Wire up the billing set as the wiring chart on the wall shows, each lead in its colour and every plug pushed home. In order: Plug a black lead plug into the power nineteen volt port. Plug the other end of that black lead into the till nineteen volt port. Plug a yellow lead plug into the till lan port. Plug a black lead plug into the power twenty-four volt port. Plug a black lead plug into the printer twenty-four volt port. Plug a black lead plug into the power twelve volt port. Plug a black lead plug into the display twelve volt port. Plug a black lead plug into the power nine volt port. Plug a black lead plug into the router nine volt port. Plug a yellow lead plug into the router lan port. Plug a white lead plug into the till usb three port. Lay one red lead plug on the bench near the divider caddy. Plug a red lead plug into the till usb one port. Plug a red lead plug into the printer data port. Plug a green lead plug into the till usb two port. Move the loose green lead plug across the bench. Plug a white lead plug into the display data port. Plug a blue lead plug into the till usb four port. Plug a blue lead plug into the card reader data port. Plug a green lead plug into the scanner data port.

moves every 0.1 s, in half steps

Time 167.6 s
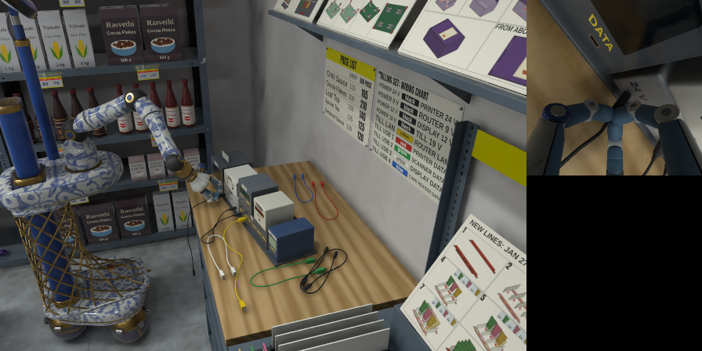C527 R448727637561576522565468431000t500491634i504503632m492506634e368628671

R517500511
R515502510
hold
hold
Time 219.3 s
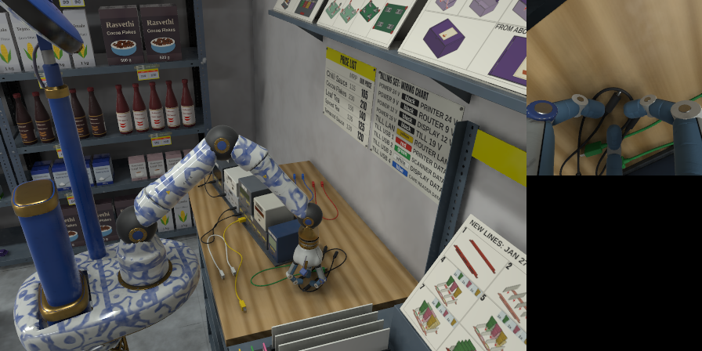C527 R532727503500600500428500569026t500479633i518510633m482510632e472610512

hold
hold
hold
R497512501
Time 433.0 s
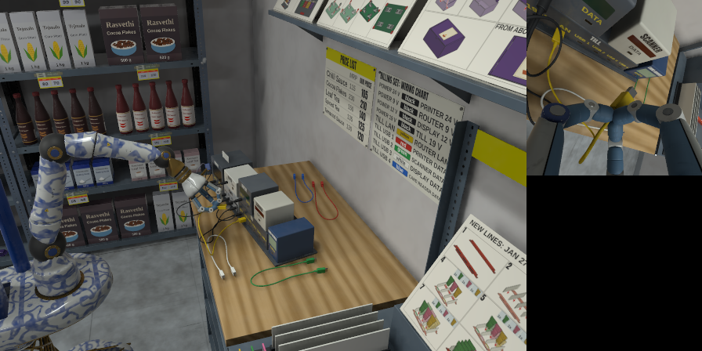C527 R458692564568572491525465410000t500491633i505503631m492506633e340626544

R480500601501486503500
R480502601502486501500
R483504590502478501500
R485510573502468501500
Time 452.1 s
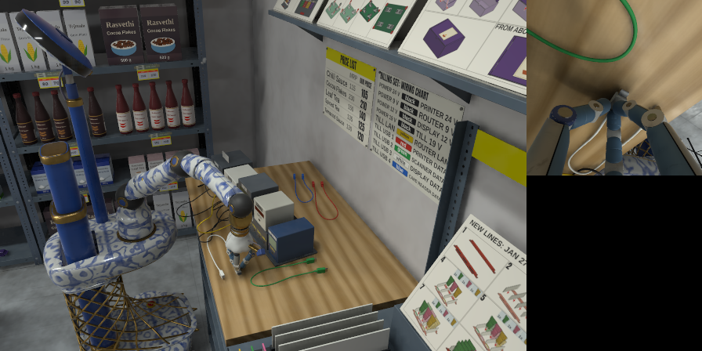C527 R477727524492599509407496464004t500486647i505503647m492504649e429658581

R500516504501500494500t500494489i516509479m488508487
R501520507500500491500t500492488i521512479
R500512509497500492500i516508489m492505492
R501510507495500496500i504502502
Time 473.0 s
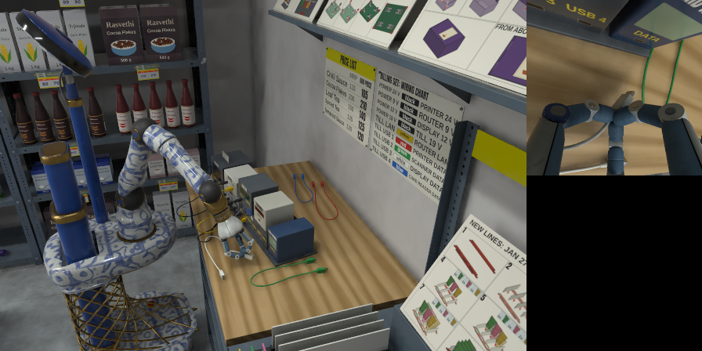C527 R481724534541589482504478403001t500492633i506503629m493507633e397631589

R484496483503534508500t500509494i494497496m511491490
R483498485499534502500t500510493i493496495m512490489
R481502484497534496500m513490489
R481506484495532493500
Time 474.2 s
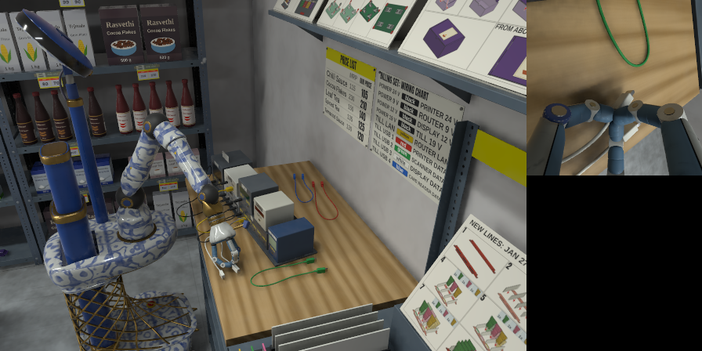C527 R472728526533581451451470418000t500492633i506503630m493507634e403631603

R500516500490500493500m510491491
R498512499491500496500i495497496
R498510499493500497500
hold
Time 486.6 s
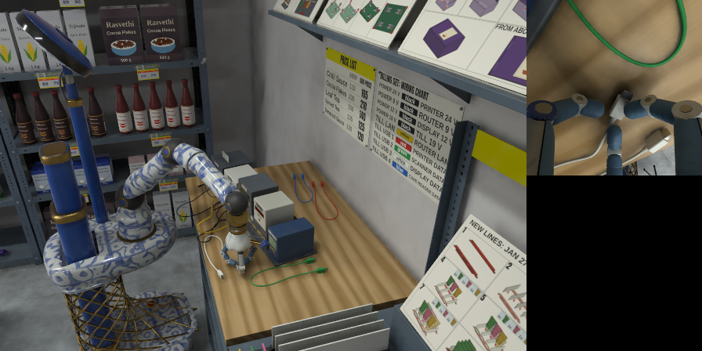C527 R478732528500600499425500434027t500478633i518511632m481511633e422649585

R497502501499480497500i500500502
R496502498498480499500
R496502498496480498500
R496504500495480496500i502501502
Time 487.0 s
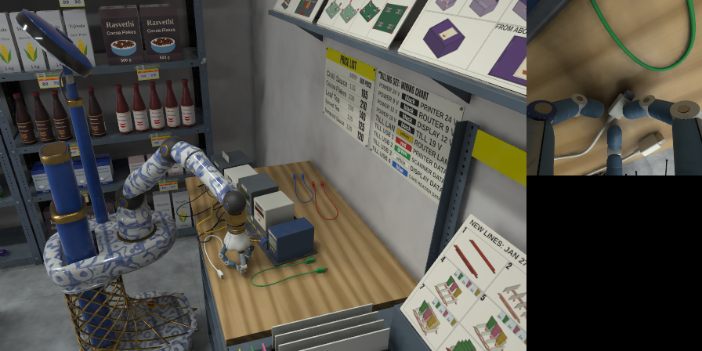C527 R477732528502600498434499425026t500478633i517510632m481511633e421647585

R496504500494482495500
R496504498493482497500i503501502
R498504499493482497500i503502502
R498504499491482496500
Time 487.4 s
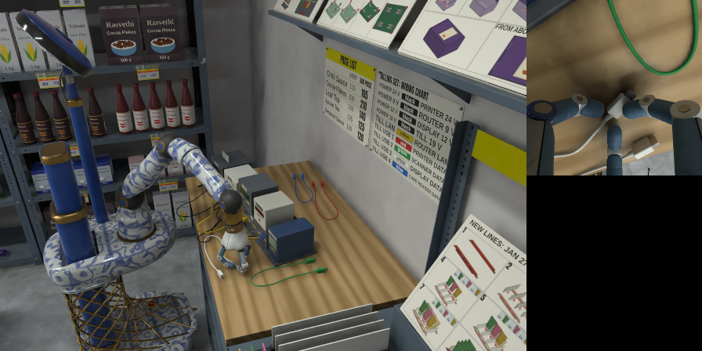C527 R477732528506600493445497416026t500478633i517509632m481511633e418644587

R496504498491482496500i504503502
R496504498492482494500
R497506496490484493500
R497506496487484494500i504503503
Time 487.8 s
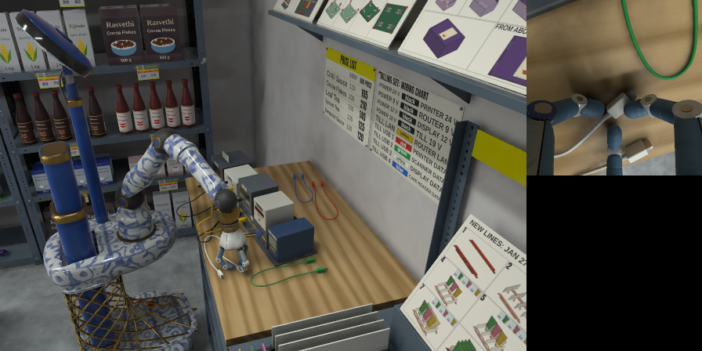C527 R476733527513598485458492410027t500478633i518510631m481511633e415641589

R497506496487484494500
R497504496487486494500
R499504497493490497500i503503504
hold
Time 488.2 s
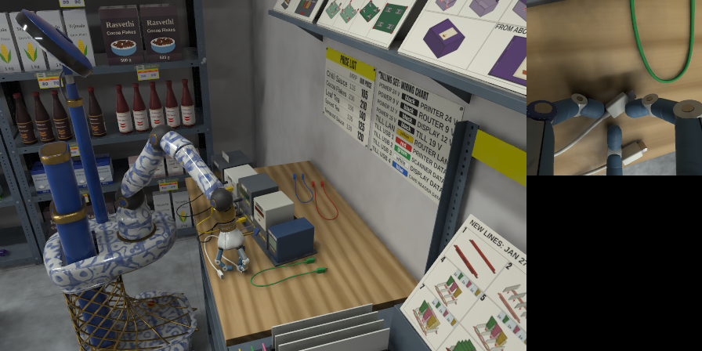C527 R476733527518596480466487407028t500478633i520511632m481511633e411638591

R501504498500500500500
hold
R500504500500500500500t500503500i499500502m502498500
R502504501495496496500t500505500i496498501m504497500
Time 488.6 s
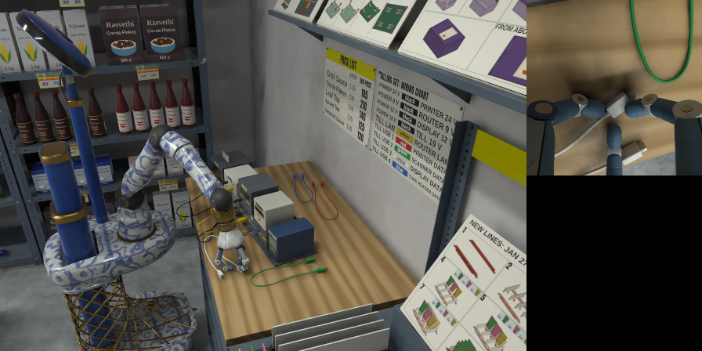C527 R476733527519596479466486407026t500480633i519511633m482510633e411638591

R503502504491490491500i496498500
R502500505489488490500t500499500i496497500m504498500
R503500504487488489500i496497500m504498500
R501500503488492488500i496497500m504498500
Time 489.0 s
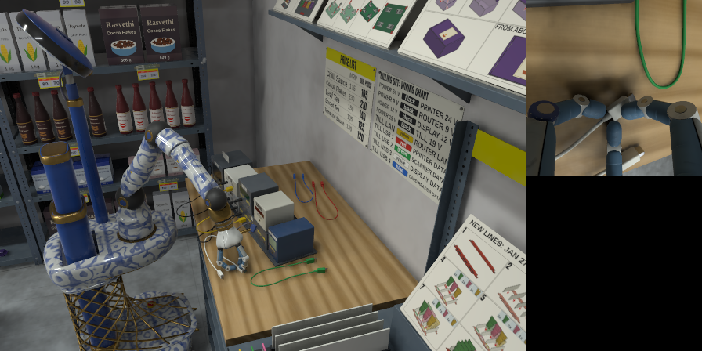C527 R477733528529592473473480406019t500480633i514509633m487508633e407635593

R496500503488498488500i496497500m504498500
R496500503489500490500i495497500m505497500
R496502503491500491500i495497500
R496502503490500489500i495497500m500500499
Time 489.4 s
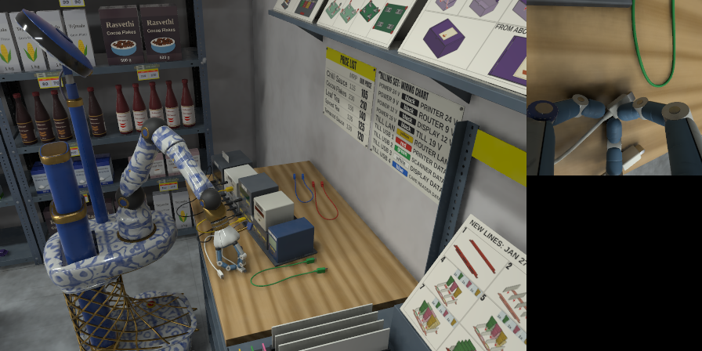C527 R476732528536587466472475407014t500480633i511506633m490506634e404633595

R498504504487500485500i495497500m500500499
R499504502482502482500t500502499i498499498m503499498
R497504501480502482500t500504498i496497496m506497497
R499506502488500488500t500505499i496498496m506496497
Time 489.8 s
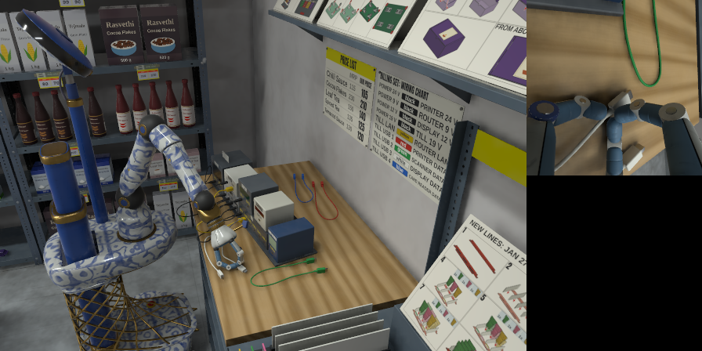C527 R476732529547576455467468411007t500483631i508504631m493504631e401631597

Rt500504499i496498497m505497497
Rt500503499i495498497m505497497
Rt500502500i495499498m505498498
Ri496499498m504498498
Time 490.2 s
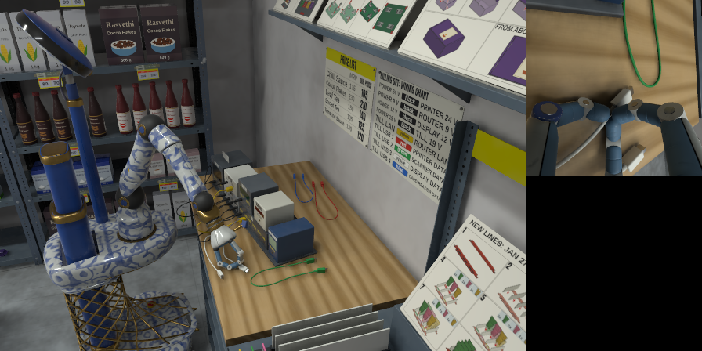C527 R476732529548576455467468411003t500486630i507502630m494502631e401631597

hold
Ri496499499m504498498
hold
hold
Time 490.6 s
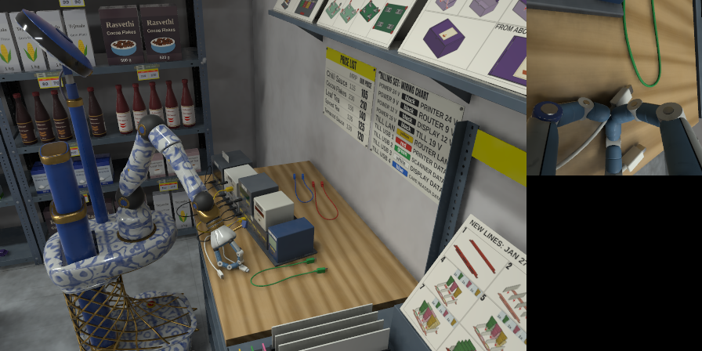C527 R476732529548576455467468411002t500486631i507502631m494502632e401631597

Rt500502500m505498498
hold
Ri495499498
Rt500502499m505498497
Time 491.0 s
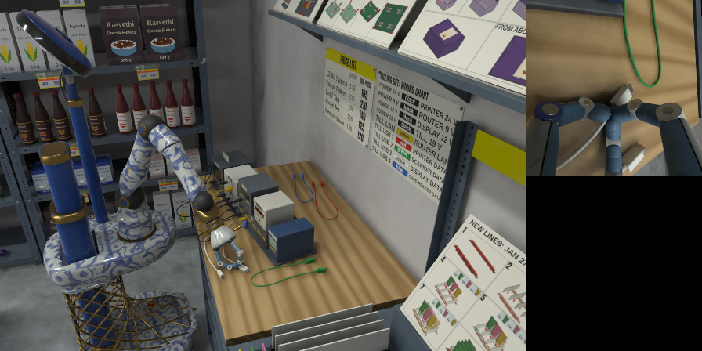C527 R476732529548576455467468411002t500486631i507502632m494502632e401631597

hold
Rt500503499
hold
Rt500502499i496500498m505499497
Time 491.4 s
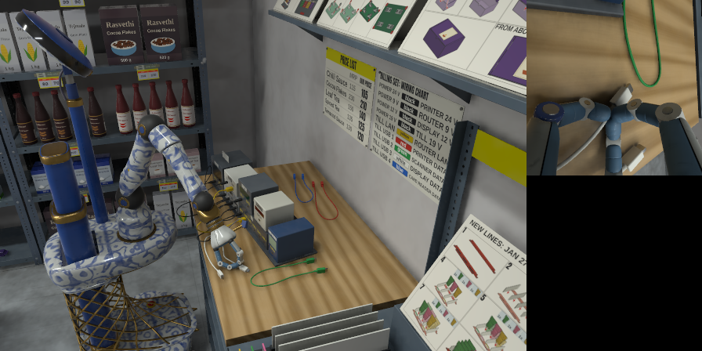C527 R476732529548576455467468411002t500487632i506502632m494502632e401631597

R500502496t500499500i501503499m499502499
R502502496499496502500t500497501i507506501m493505500
R503502499499484502500t500496501i509507501m490506500
R507500499501480503500t500495501
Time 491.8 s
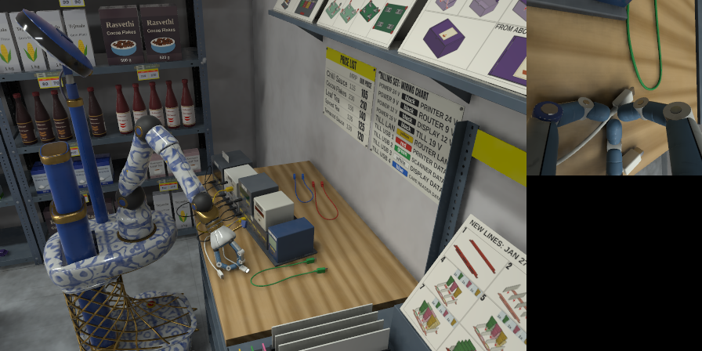C527 R477732528550576459474468409013t500485632i513507632m488507632e398630594

R508498497503488504500t500495502m493504501
R509500500503496504500
R507500499t500498501m497502501
hold
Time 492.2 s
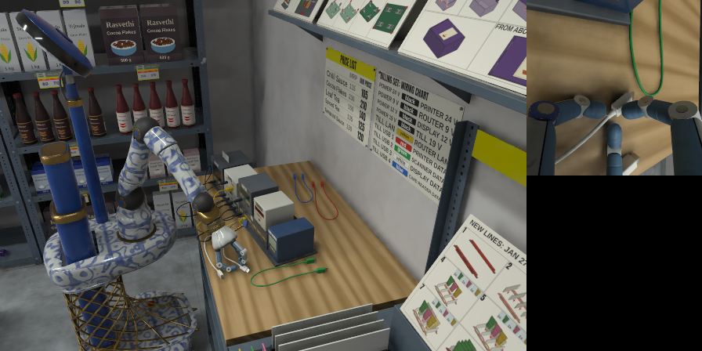C527 R478731528550578462478469408022t500481633i516509633m483510633e398630591

hold
hold
hold
R503502499507508508500
R507502499515516519500t500500501m500499500
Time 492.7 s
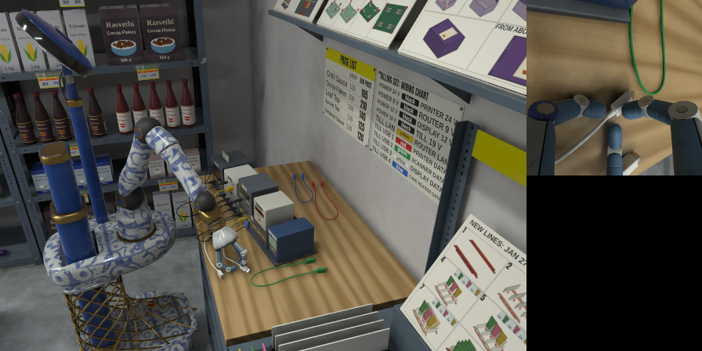C527 R478732528547580462476470407022t500481633i516509633m483510633e399631592

R511500501518512522500t500501500
R507500499520504523500m501499500
R505502498520500523500e524518474
R505502498517500519500m501500500
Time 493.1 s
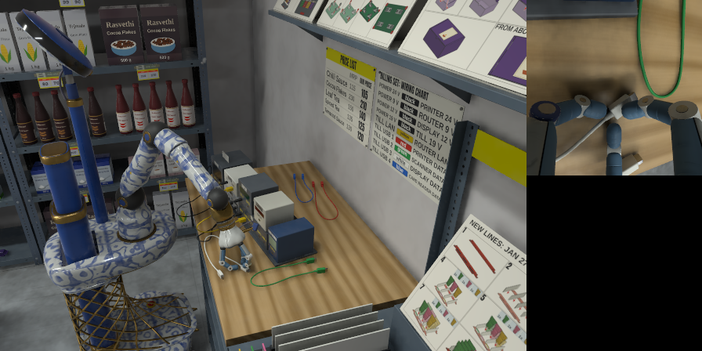C527 R480733528528592474476481405021t500481633i516509633m484509633e406635590

R502500496510500511500
hold
hold
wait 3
R503502499
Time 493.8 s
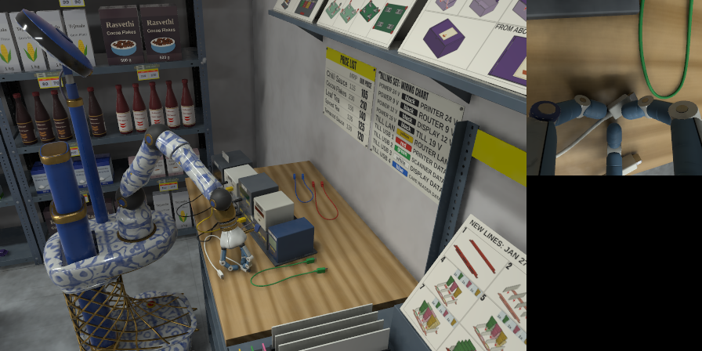C527 R480733528525594477477483404021t500482633i516509632m484509633e408636589

hold
hold
hold
R501500503495500493500
R502498505488502488500
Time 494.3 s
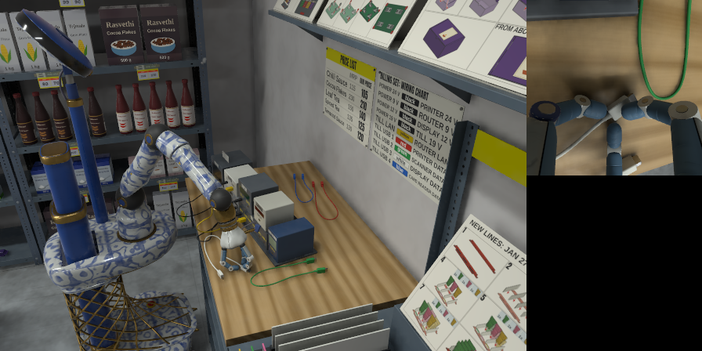C527 R480733528528593475476482405021t500482633i515509632m484509633e407636589

R502498505491502491500i501500501
hold
hold
hold
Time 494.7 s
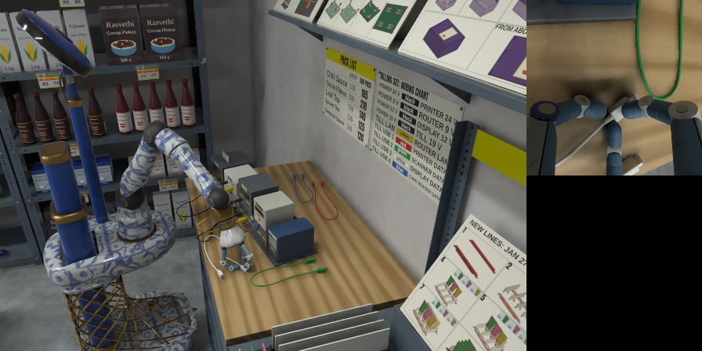C527 R480733529531591472475479406021t500482633i516509633m484509633e406635591

hold
R500500500493500492500t500505500i495497500m504497500
R497500501485500484500
R495500502483500481500t500505500m504497500
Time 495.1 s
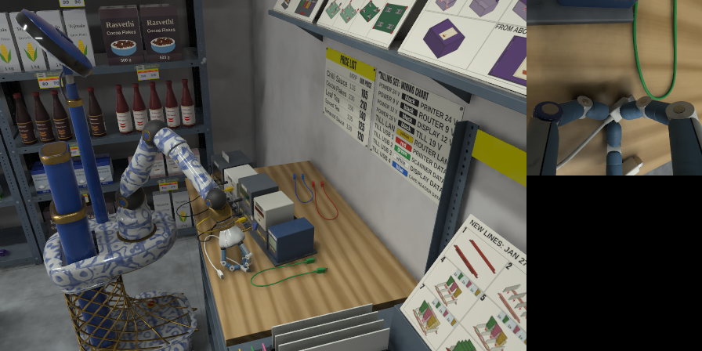C527 R480732529536587467473476407014t500485633i513507633m486507633e405633592

R496502503481500480500t500505500i495497500m505498500
R496502503483500481500t500505500i495497500m505498500
R498502504485500484500t500505500i495497500m504497500
Rt500500499i499500500m504497500
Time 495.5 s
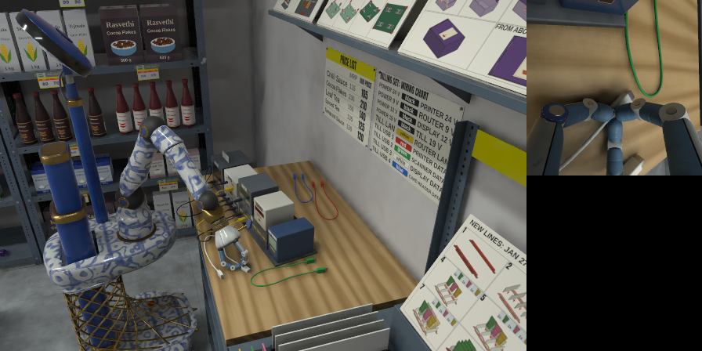C527 R480732529547577458470469410005t500490633i509505633m491506633e402631596

R500504500t500502497i497499497m503497497
R500504500500500500500t500504496i495497496m505496495
Rt500507496i493496495m507495493
Ri494496496
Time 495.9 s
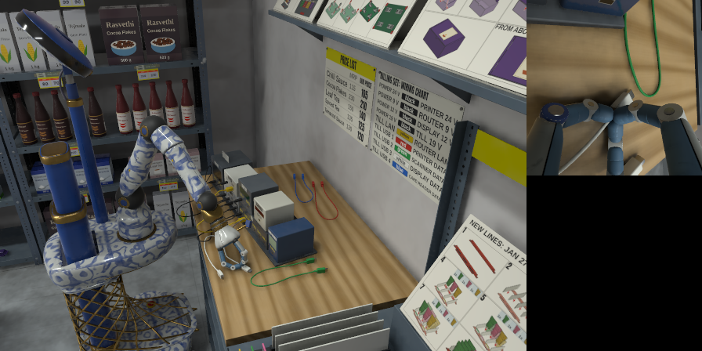C527 R480732529549575456469467411002t500490632i506504631m492506633e402631597

hold
Rt500507496i493496496m508493493
Rt500509494i490494493m511491490
Rt500510493i490494492m512491489
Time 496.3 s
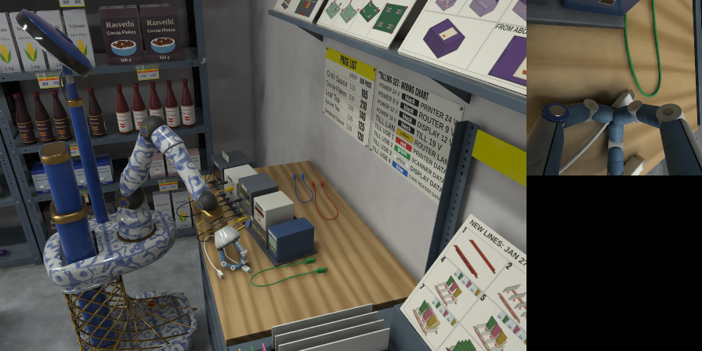C527 R480732529549575456469467411001t500491633i505503631m492507633e402631597

hold
hold
hold
R501490498498500499500
R500476500
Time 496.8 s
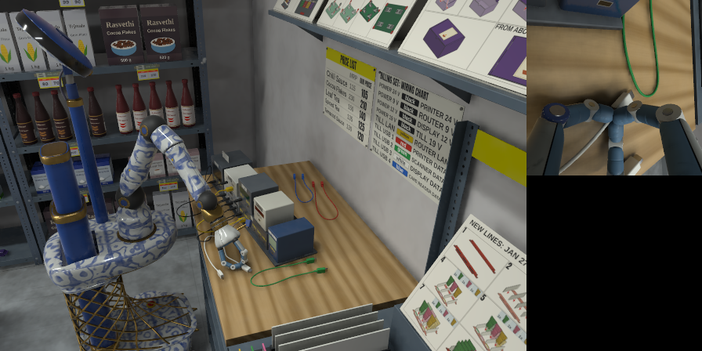C527 R480731529549575455469467411001t500491633i505503631m492507633e402631597

R498460504499496497500t500507495i493496495m509493492
R497454505497490496500
R497460512497482496500
R496468518500476500500
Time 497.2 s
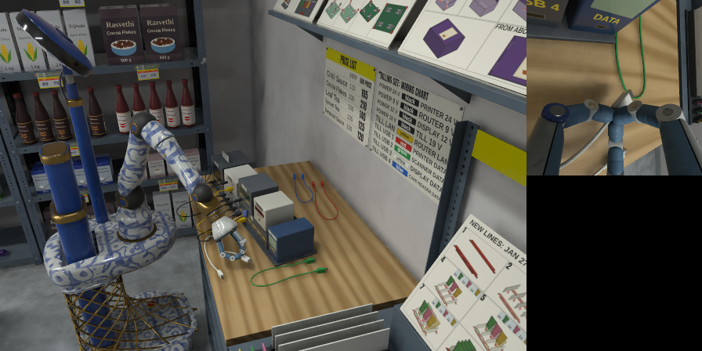C527 R480722531554573459477466409001t500491633i505503631m492507633e394628596

R495472520500472500500t500508495m510492492
R496476522500468500500t500509494i491495493m511491490
R497476525501466498500t500510493i490494492m512491489
R496478527503464499500m513491489
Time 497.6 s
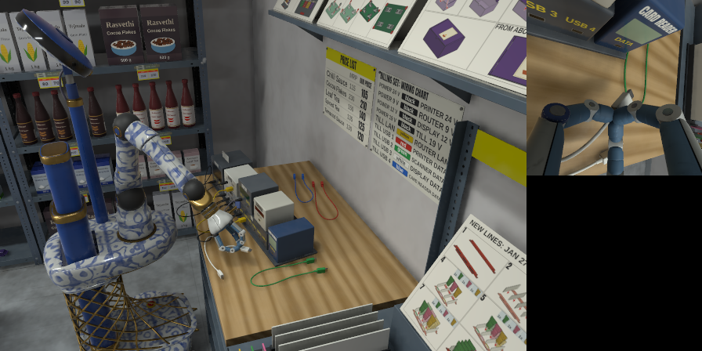C527 R478717536562573472499465406001t500491633i505503631m492507633e382626589

R498480528501462498500
R499482526501460498500
R497488525503460499500
R497496525503462499500
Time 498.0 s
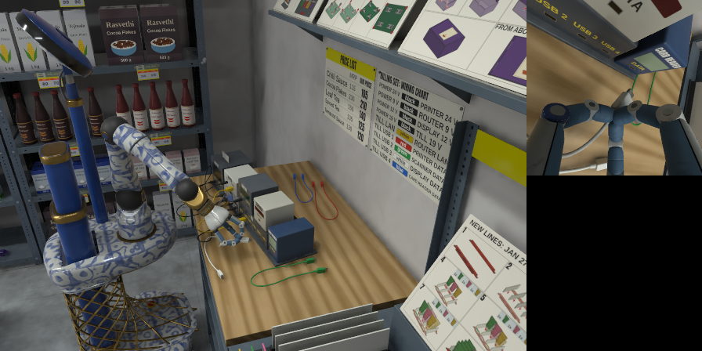C527 R478714542567573489522465409001t500491633i505503631m492507634e374627582

R497502525501462498500
R497508525501462498500
R497512525502462501500t500509494i491494493m511491490
R497516525502464501500
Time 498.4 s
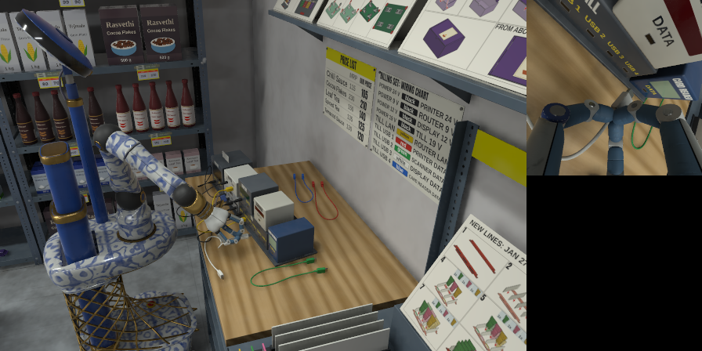C527 R477715548568573508547466419001t500491633i505503631m492507634e370630573

R497518525500464500500
R497518525500464500500t500508495i493496495m509492492
R503524526502470501500t500508494i492495494m510492491
R511530523502476501500t500509494i491494493m512491490
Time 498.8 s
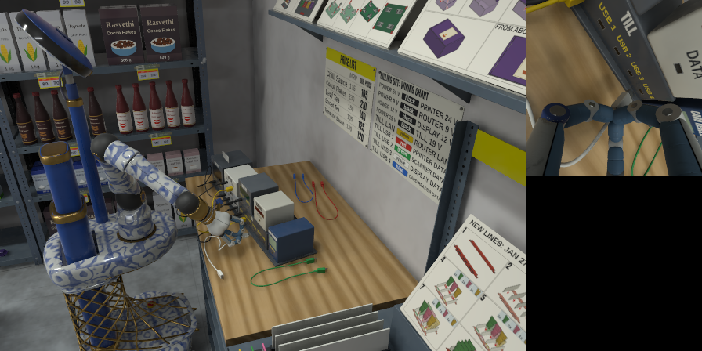C527 R477720554563573525566466433001t500491633i505503631m492507634e370635564

R515534519500484500500t500508495i493496495m509492492
R518532513
R514520509t500509494i492495494m510492491
R505506503i491495493m511492490
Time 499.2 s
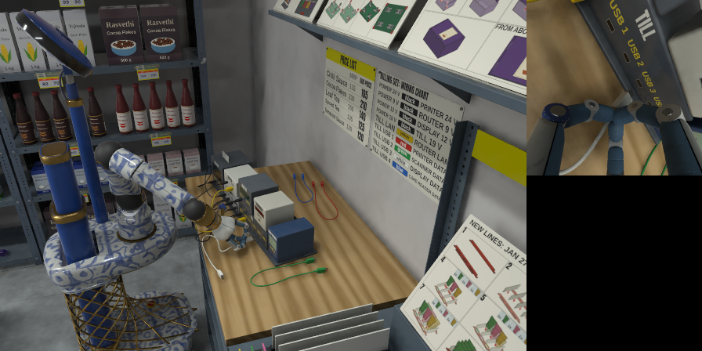C527 R480726558561573530571466438001t500491633i505503631m492507634e374639558

Rt500508495i493495495m510492492
hold
Rm509492492
R510500507500506500500i493496495
R522500515497514501500t500507495m509493492
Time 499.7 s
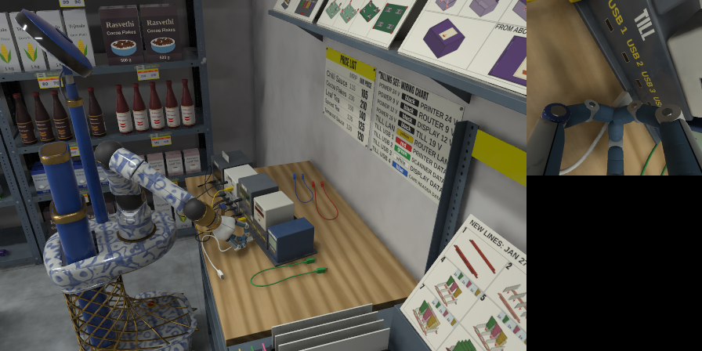C527 R481726558562573528570466437000t500491633i505503632m492507634e375639559

R523498516497512501500i494496495
R515498510i493496495
R510500503i494496496m508493493
R507500503
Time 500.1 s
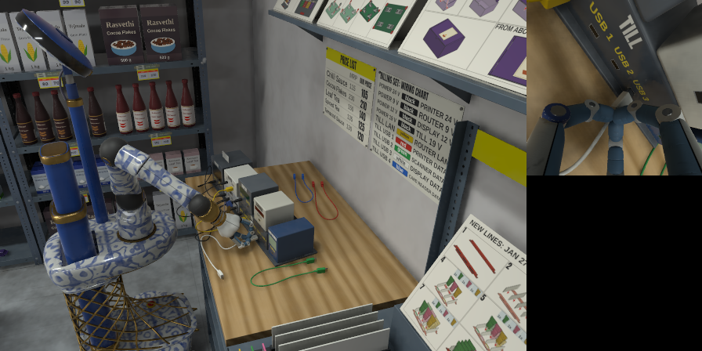C527 R485726560563574524566465434000t500491633i505503632m492507634e378637561

R508500506
R511500505i493496495m509493492
R511500505t500508494i493496494m510493491
Rt500509494i492495494m511493491
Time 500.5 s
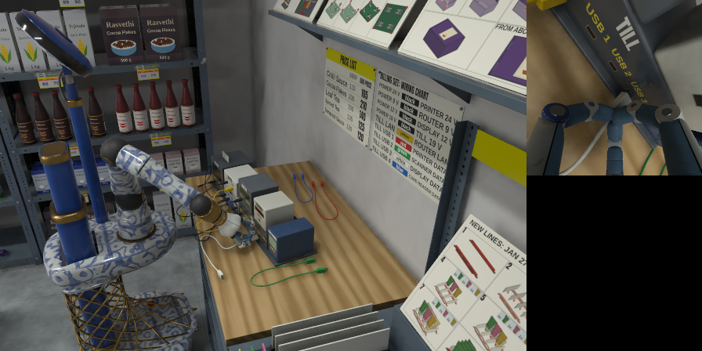C527 R486726560563574524566465434001t500491634i505503631m492506634e379637562

hold
hold
R509500504
R513500506
hold
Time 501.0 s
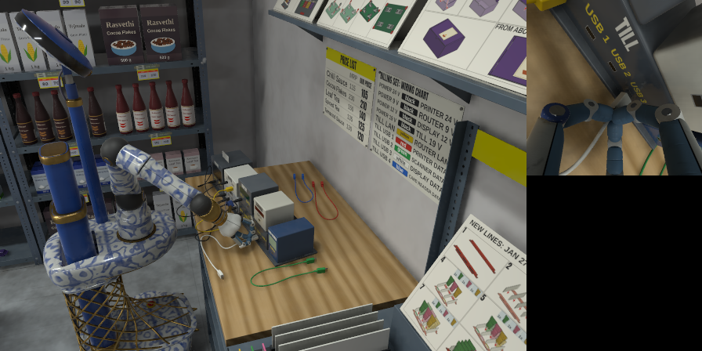C527 R486726560563574524566465434001t500490633i505502631m492506634e379637562

hold
R498504499500500496500
R490504493501500494500
hold
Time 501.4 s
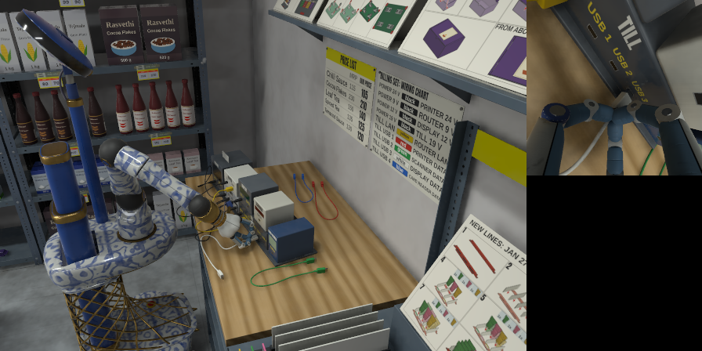C527 R485726560565572524565464434001t500491634i505503631m492506634e377638560

R501502498t500507496i495497497m508494494
R509500504i495497496
R509500504
R511500505t500508495i494496496m509494493
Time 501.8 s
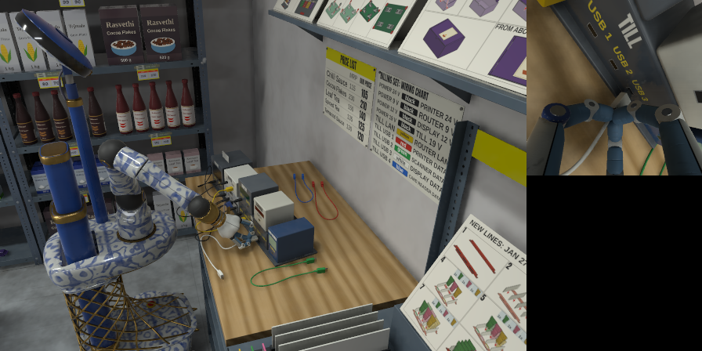C527 R485726560565572524565464433001t500491634i505503631m492506634e377638560

R513500506i493496495m510493492
Rt500509494i492496494m511493491
hold
R511502505
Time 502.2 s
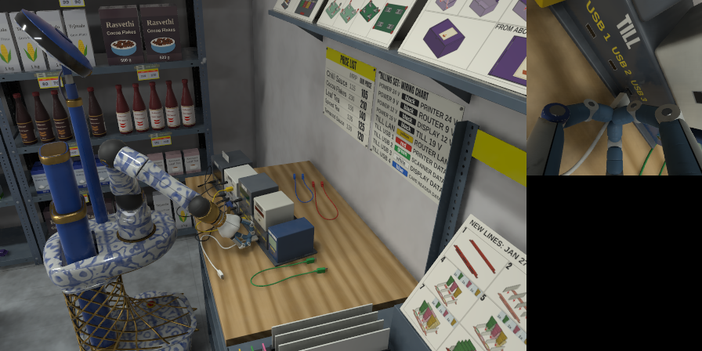C527 R486726560565572524565464433001t500490633i505503631m491506634e377638560

hold
hold
R498498504501500494500
R490496502503502490500
R493496501
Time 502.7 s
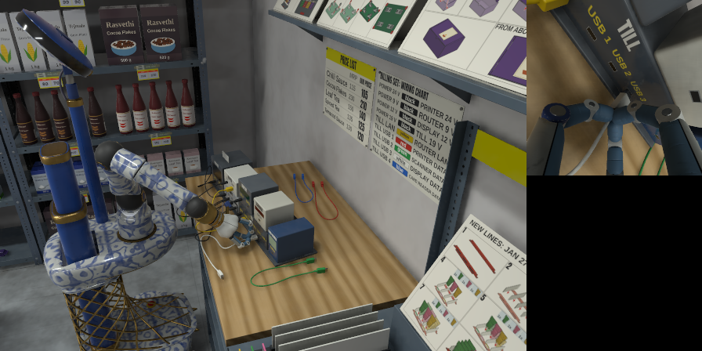C527 R485725561568569524563462432001t500491634i505503631m492506634e374639558

R501498503501502498500t500507496i495497497m508494494
R509500504i495497496
R509500504
R509500504t500508495i494496496m509494493
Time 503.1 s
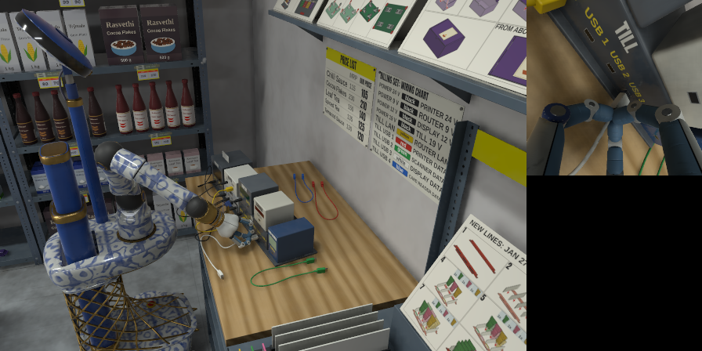C527 R485725561568569524563462432001t500491634i505503631m492506634e375639558

R511500505i493496495m510493492
Rt500509494i492495494m511493491
hold
hold
R513500506
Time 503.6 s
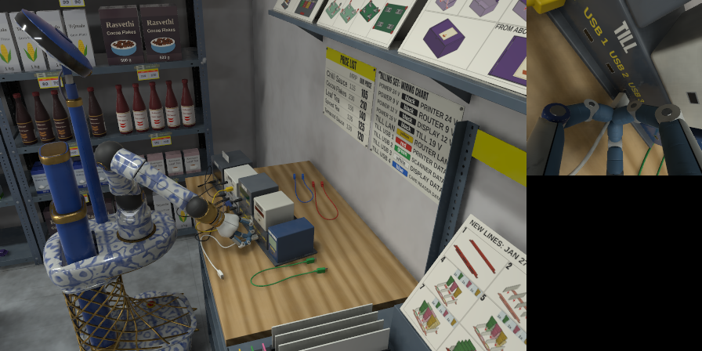C527 R486725561568569524562462432001t500491634i505503631m492506634e375639558

R514500507
hold
R514502509
hold
hold
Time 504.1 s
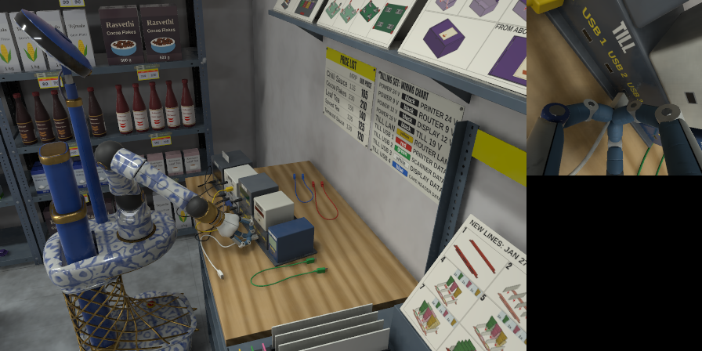C527 R486725561568569524562462432001t500490633i505503631m492506634e375639558

R507504503511500501500
R500506500521500503500
R495506496525500503500
R493504492525500503500
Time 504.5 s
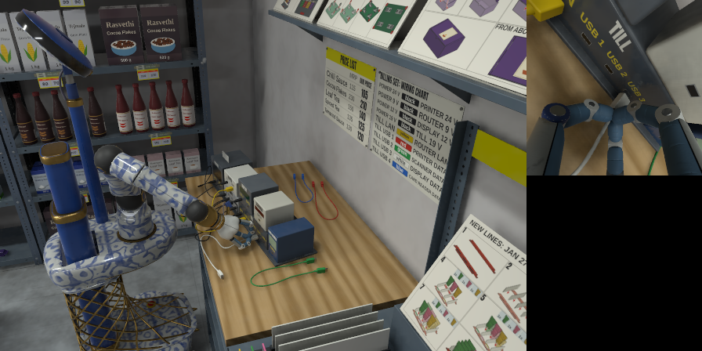C527 R485726561567567532563471428001t500491634i505503631m492506634e374642554

R495502496t500508495i494496495m509493492
R504500502504500500500t500507495i495497496m508494493
R507500503
R508500502
